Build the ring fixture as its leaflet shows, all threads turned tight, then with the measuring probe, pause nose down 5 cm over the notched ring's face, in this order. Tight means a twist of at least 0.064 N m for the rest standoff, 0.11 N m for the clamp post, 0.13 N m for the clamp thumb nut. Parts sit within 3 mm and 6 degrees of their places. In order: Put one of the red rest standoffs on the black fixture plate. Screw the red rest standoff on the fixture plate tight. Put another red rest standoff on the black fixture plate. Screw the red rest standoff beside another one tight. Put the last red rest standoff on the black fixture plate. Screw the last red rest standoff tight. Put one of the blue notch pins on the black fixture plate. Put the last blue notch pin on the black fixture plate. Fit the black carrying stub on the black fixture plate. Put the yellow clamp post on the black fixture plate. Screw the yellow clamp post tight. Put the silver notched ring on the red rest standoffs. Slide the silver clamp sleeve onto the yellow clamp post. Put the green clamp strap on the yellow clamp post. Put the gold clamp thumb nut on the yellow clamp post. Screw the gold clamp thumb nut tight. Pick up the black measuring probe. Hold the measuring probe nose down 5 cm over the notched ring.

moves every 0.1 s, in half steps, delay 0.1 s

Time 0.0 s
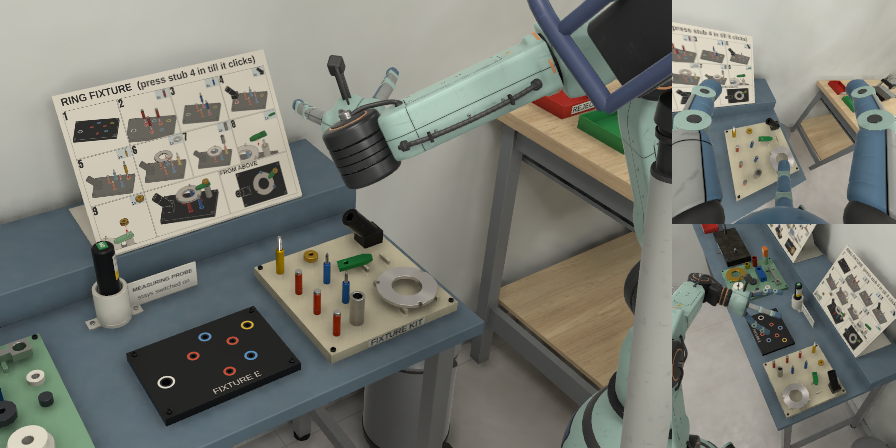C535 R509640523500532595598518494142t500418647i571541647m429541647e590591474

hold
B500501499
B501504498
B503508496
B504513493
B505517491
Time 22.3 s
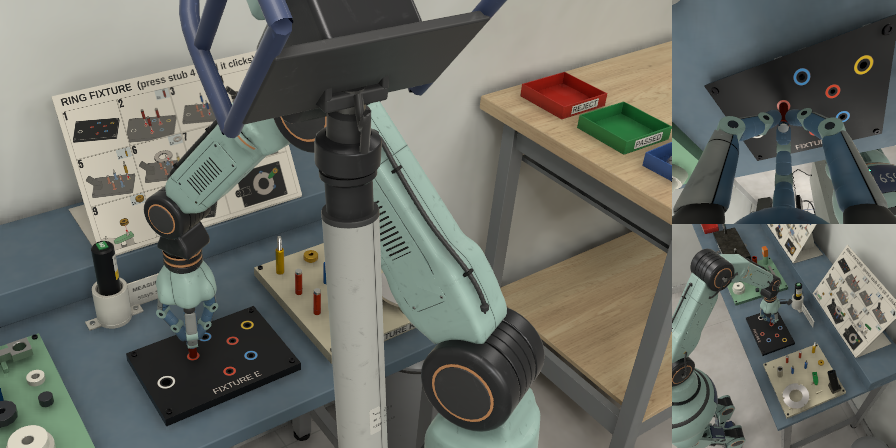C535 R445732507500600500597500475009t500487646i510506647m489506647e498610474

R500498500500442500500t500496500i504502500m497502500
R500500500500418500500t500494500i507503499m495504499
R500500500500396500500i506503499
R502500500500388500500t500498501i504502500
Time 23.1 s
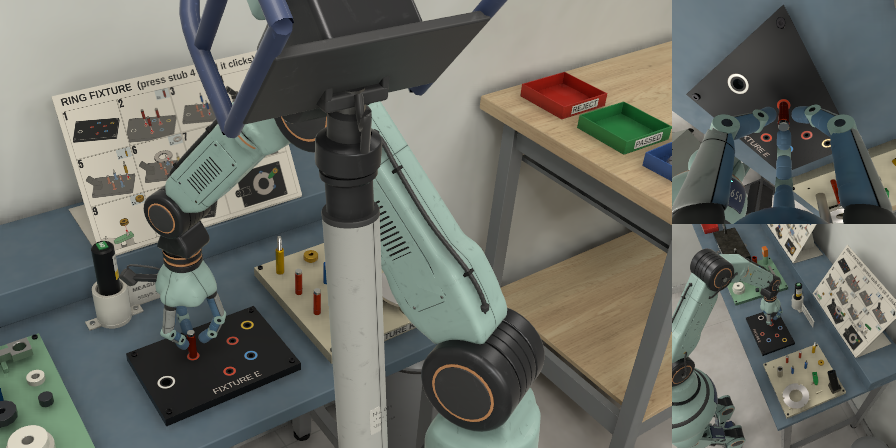C535 R445732507500600500534500594023t500481647i517509646m483510646e498609474

R500500500500388500500
R500500500500384500500
R500500500500386500500
R500500500500384500500
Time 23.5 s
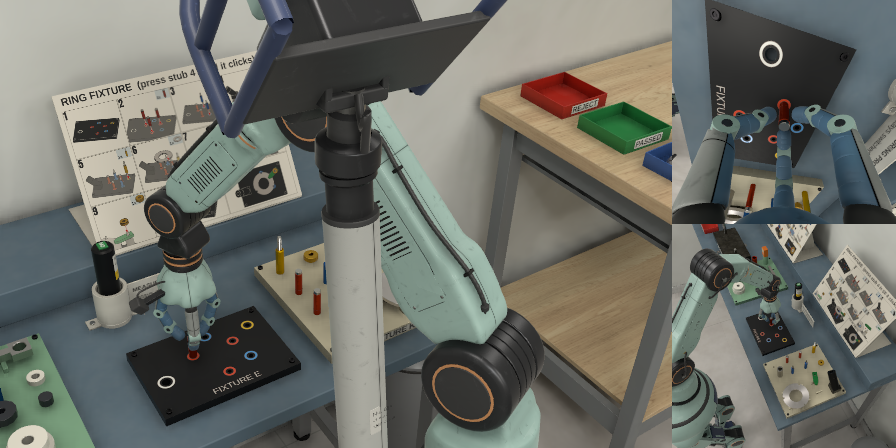C535 R445732507500600500451500587023t500481647i517510646m483510646e499609474

R500500500500386500500
R500500500500388500500
R500500500500386500500
R500500500500384500500
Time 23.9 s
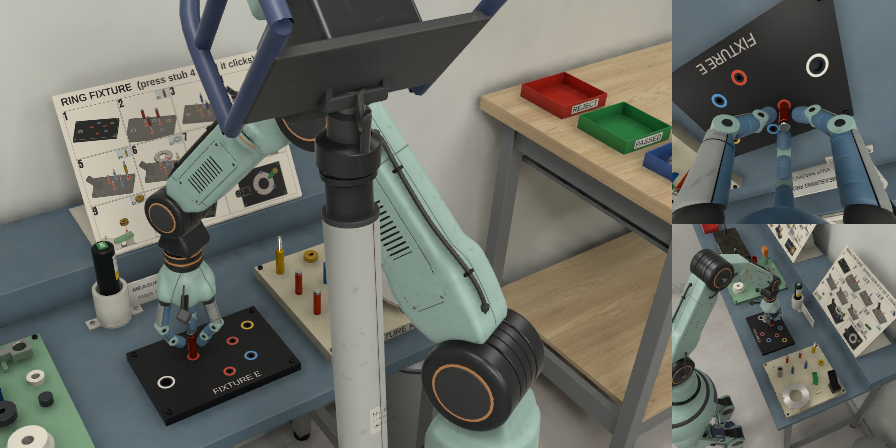C535 R445732506500600500402500518023t500481647i517510646m483510646e499609474

R500500500500386500500
R500500500500386500500
R500500500502384500500
R500500500502386500500
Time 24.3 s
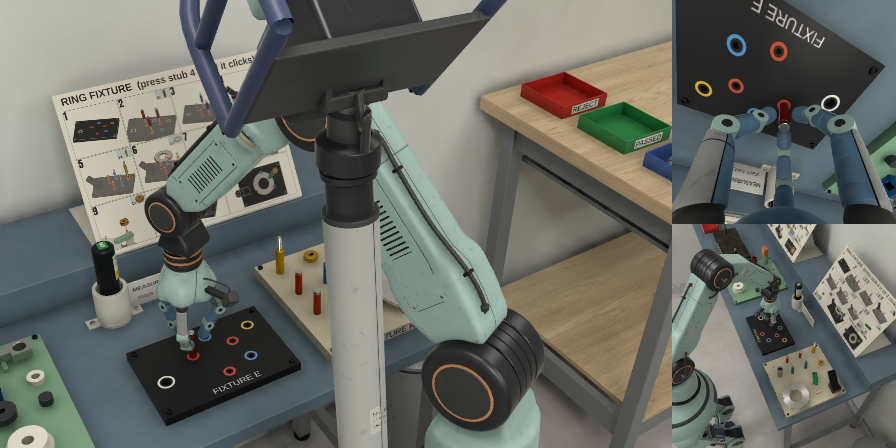C535 R445732507500600500423500437023t500481647i517510646m483510646e499609474

R500500500500390500500
R500500500500406500500
R500500500500428500500
R500500500500460500500
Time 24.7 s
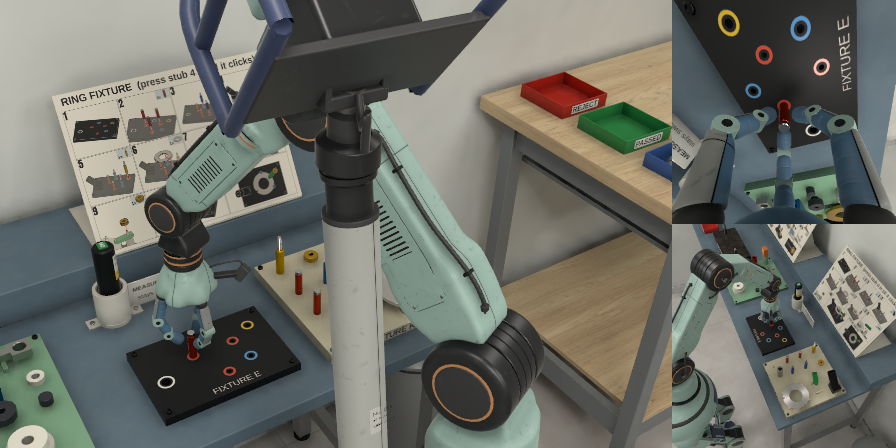C535 R445732506500600500482500402023t500481647i517510646m483510646e499609474

hold
R500500500500498500500
hold
hold
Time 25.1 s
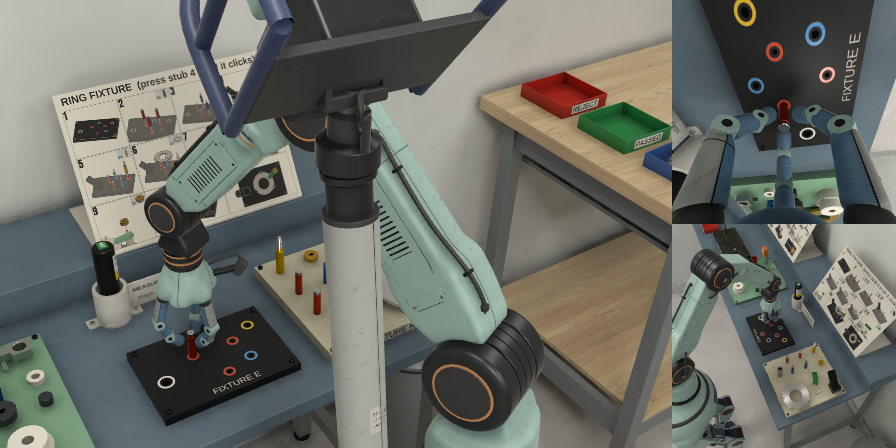C535 R445732506500600500488500401023t500481647i517510646m483510646e498610474

hold
hold
R500502500
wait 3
R500500500500504500500t500506499i496498500m504498500
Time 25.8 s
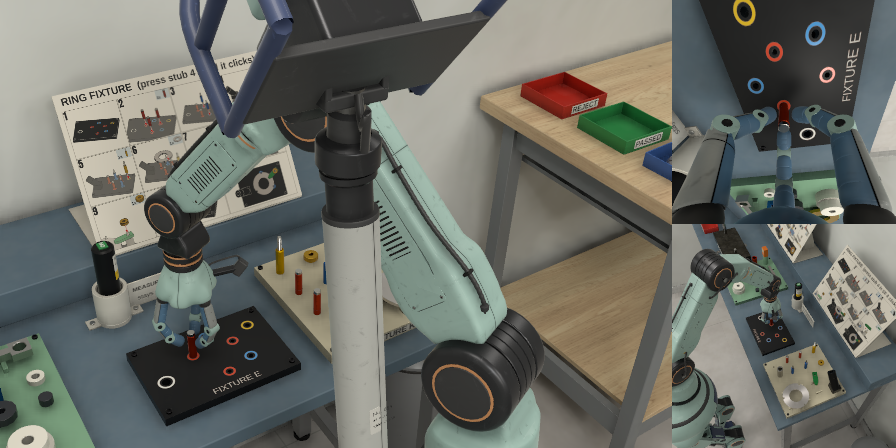C535 R445732506500600500488500401023t500481647i517510646m483510646e498610474

R500500500500510500500
R500500500500512500500t500506500i496498500
R500500500500510500500t500504500i496498500m504498500
R500500500500510500500t500499500i496498500m504498500
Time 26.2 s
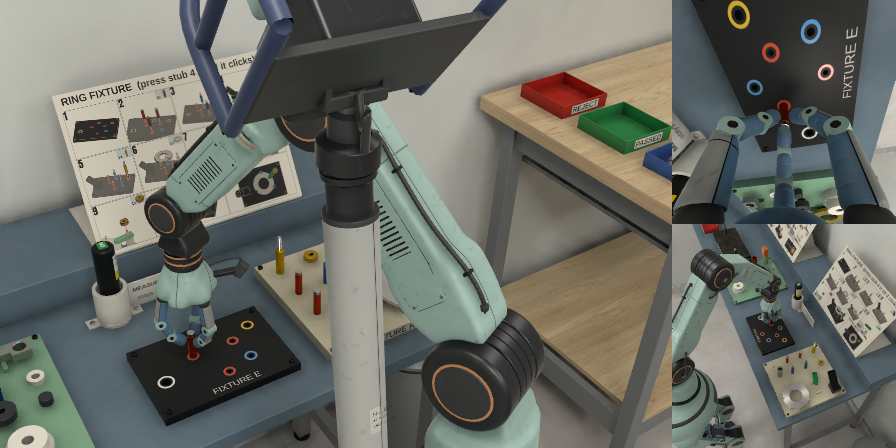C535 R445732507500600500480500402012t500487647i513507647m487508646e498610474

R500500500500514500500i496498500m504498500
R500500500500524500500t500501500i499500500m500499500
R500500500500538500500t500508497i492496495m507495495
R500502500500560500500t500514493i485492490m515491490
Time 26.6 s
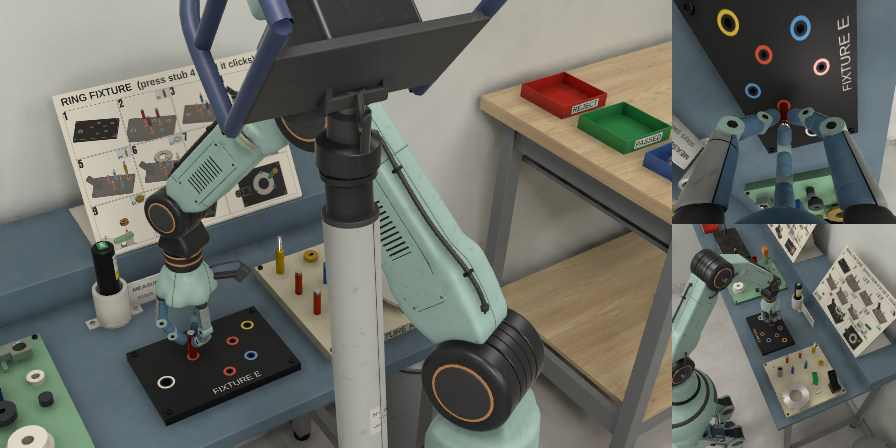C535 R445732506500600500462500407010t500487647i511506647m489507647e498610474

R500502500500582500500t500517491i480489486m520488486
R500500500500596500500m519489487
R500500500500604500500t500515492
R500498500500606500500m518488488
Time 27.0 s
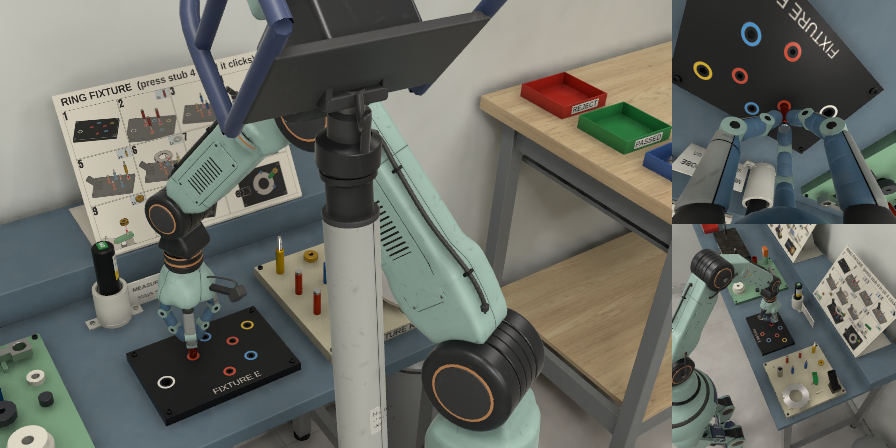C535 R445733506500600500412500453007t500489646i510506646m490507646e498610474

R500498500498606500500
R500500500498606500500
R500500500500606500500
R500498500500604500500
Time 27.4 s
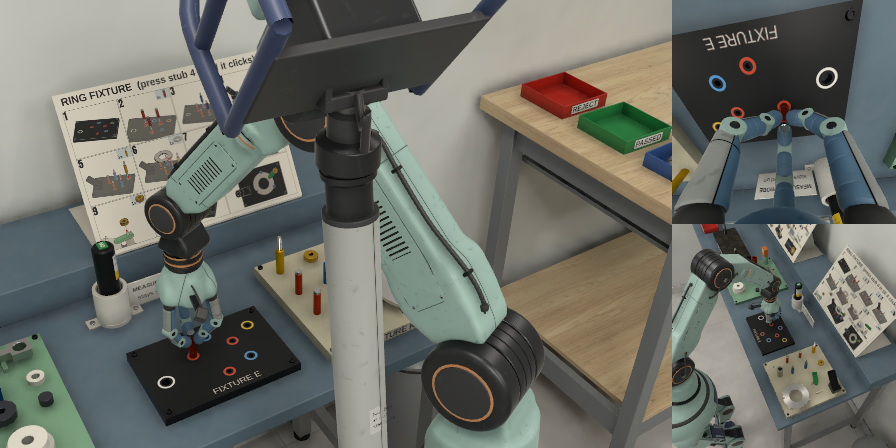C535 R445733506500600500405500531007t500489646i510506646m490507646e498610474

R500498502500606500500
R502500502500606500500
R502500500500606500500
R502498500500606500500
